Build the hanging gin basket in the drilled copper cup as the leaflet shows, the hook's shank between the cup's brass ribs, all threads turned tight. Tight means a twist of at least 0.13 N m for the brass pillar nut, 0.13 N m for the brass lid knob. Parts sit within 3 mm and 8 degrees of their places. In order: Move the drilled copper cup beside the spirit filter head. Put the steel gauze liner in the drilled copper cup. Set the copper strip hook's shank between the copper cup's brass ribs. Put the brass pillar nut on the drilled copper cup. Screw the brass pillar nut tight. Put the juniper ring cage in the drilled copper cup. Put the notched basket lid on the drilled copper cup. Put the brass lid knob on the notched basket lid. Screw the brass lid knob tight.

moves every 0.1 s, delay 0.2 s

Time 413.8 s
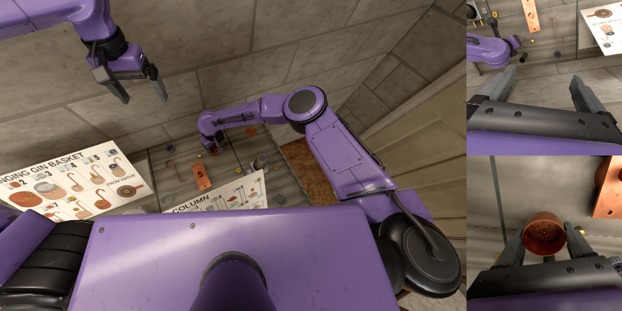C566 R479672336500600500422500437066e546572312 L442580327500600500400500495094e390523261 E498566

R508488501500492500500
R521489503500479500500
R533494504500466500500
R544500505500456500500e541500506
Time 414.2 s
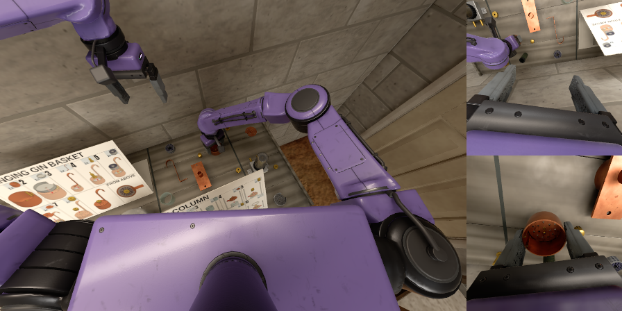C566 R480669336500600500425500434066e548571312 L442580327500600500400500495094e390522261 E498566

R549503506500451500500e546504504
R551505506500449499500e548504501
R551506506500448499500e546506499
R547511505500451499500e541508497
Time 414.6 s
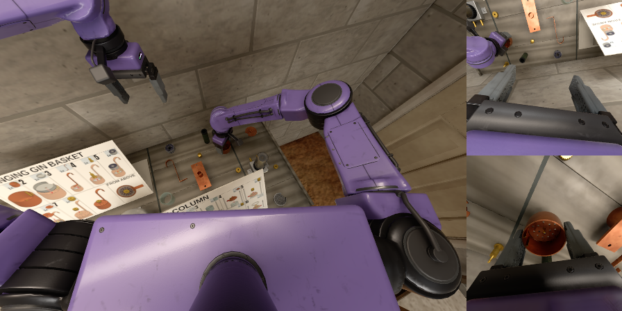C566 R493669338500600500460500408066e559570314 L442580327500600500400500495094e390523261 E498566

R541515505500457500500e534510496
R530520503500469500500e523514496
R519524502500481500500
R509523501
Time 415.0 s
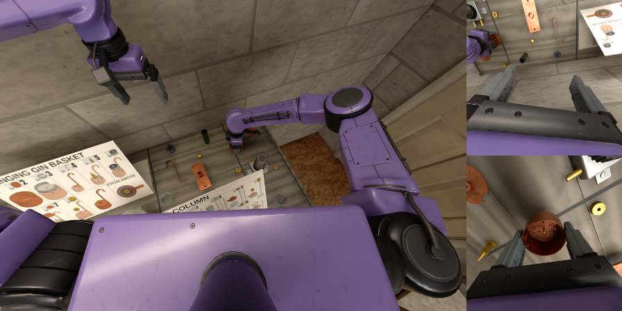C566 R507673340500600500509500400066e572573313 L442580327500600500400500495094e390523261 E498566

R504520500500496500500
R500514500
R500509500
R500505500
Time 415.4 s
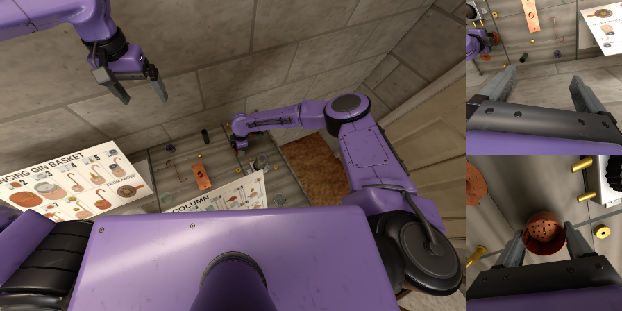C566 R510681340500600500521500402066e574578312 L442580327500600500400500495094e390523261 E498566

hold
hold
hold
R500500500500500500522
hold
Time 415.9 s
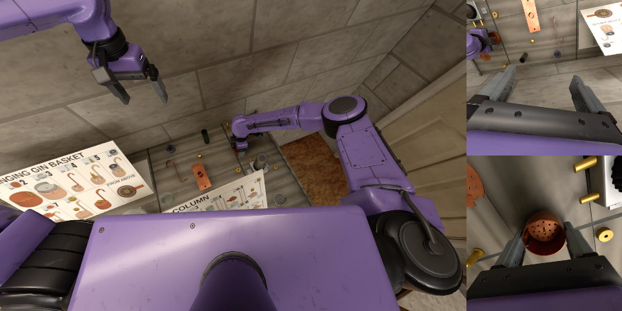C566 R510682340500600500522500402066e573579312 L442580327500600500400500495094e390523261 E498566

hold
hold
R500499500
R500495500
R500489500
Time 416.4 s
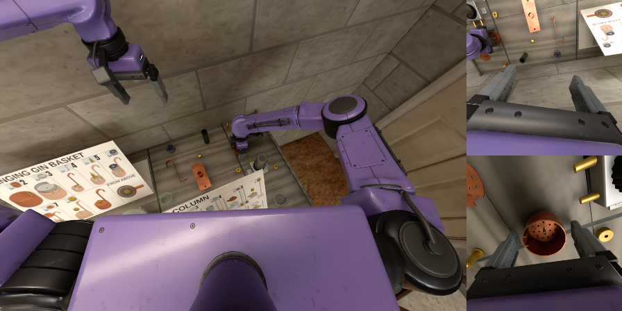C566 R510682340500600500522500402088e573579312 L442580327500600500400500495094e390523261 E498566

R500477500
R500467500e509480501
R500464499e509479501
R500467499e509482500
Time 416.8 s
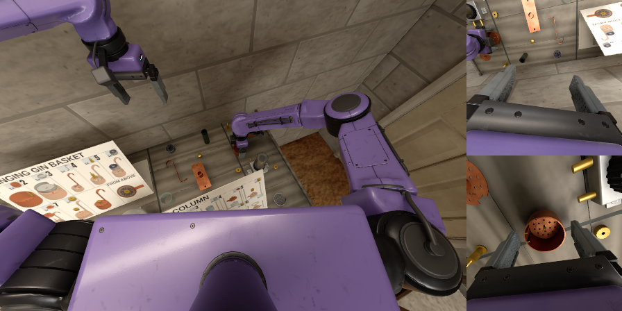C566 R510678340500600500522500402088e574577313 L442580327500600500400500495094e390523261 E498566

R500478499
hold
hold
hold
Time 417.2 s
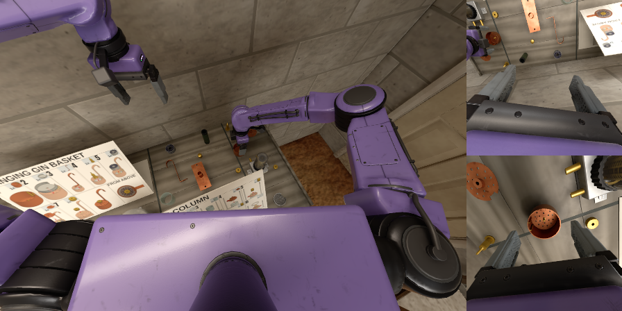C566 R510669340500600500522500402088e577572313 L442581327500600500400500495094e390523261 E498566

hold
R505494501500499500460
R512489503499497500460
R529486508498492502460
R546487512497487503460e543498488
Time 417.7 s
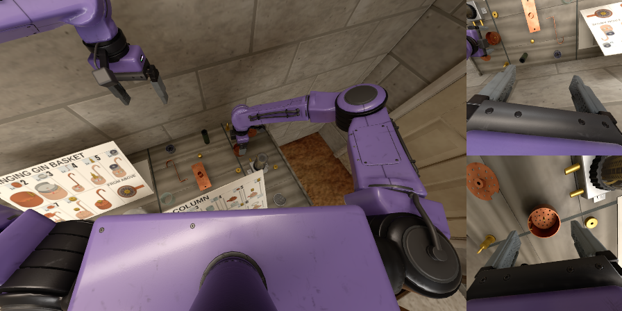C566 R510669340500600500522500402087e577571313 L442581327500600500400500495094e390523261 E498566

R561492515496483505500
R569496516496481505500
R573500514496480506500
R575502511497481506500e549507473
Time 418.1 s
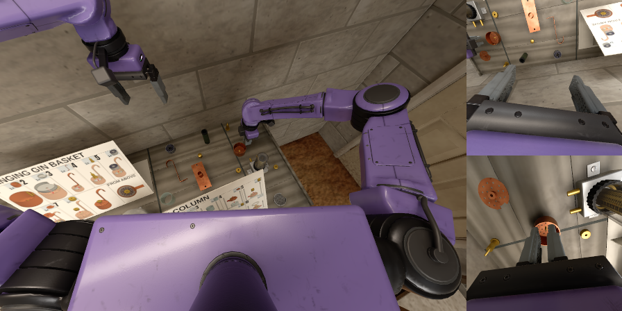C566 R521664343498600498532498405016e588569310 L442580327500600500400500495094e390523261 E498566

R576503507497482505500e547508470
R576503502497483505500e545508467
R576504495498484505500
R574504487498485505500
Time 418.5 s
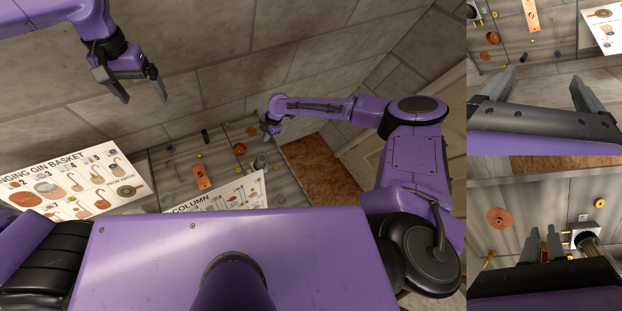C566 R543664347492599493551498414016e604571302 L442580327500600500400500495094e390523261 E498566

R566505472498486504500
R554505456498488504500
R535505441499491503500e538499450
R517505431e535501447
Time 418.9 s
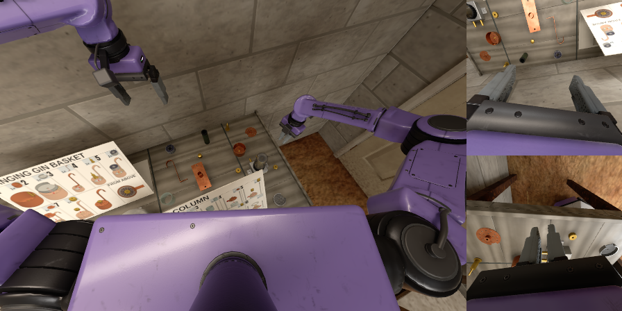C566 R566666345489599489564499423016e617573291 L442581327500600500400500495094e390523261 E498566

R501504426500497501500
R491504424499498500500
R483503424
R477503425499499500500
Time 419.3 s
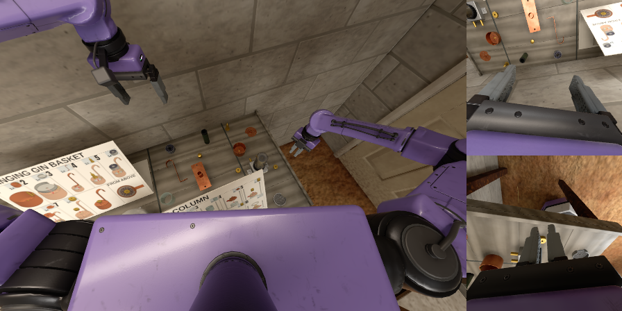C566 R575667326487598488570500428016e628572276 L442580327500600500400500495094e390523261 E498566

R473503427
R470505428
R469509431
R470514437
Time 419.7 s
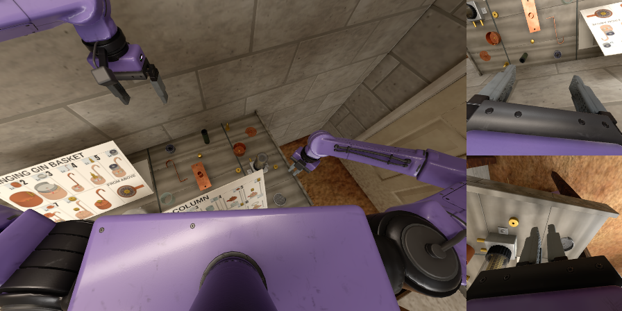C566 R569668303487598487571500429016e633572265 L442580327500600500400500495094e390523261 E498566

R476517452
R483518468
R491513483
hold
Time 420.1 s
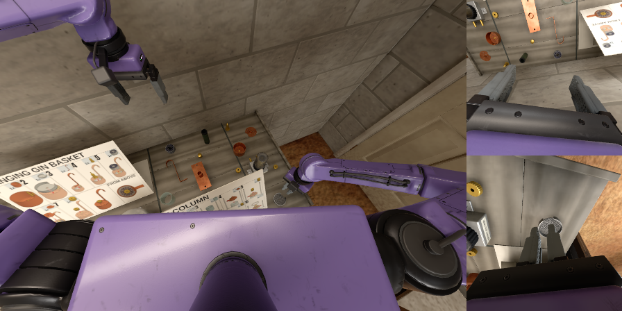C565 R561672284487598487571500430016e634574263 L442580327500600500400500495094e390523261 E498566

R499503497
hold
hold
hold
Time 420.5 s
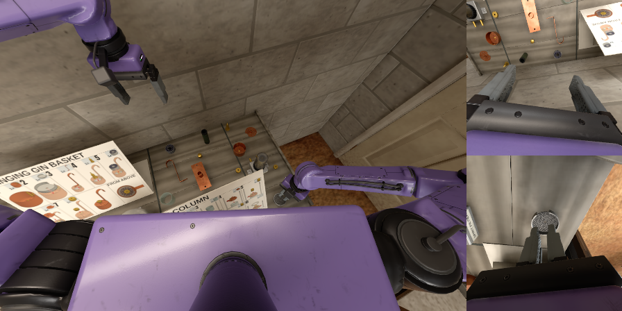C566 R559675279487598487571500430016e633576265 L442580327500600500400500495094e390523261 E498566

R499505499e500504500
R499511498
R498518496500500501500
R497521495
